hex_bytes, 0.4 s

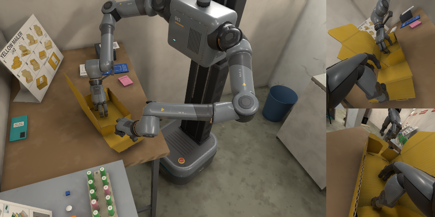R -262 925 864, 1 100 -1, 22 -1 -98, 62, tips 16 5 123, 27 84 125, 6 84 124, -13 41 66. L -125 875 669, -17 98 12, 82 20 -54, 28, tips 18 -16 108, 27 -78 109, 6 -44 75, -13 -40 67. Base. Camera 1743, 4 72 69, 100 -5 0

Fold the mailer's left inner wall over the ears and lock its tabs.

7FF80780080080080065180080080080080080080080080080080080079B99D7E990C82D8CAB097F08097FF800800800800800800800800800800800800
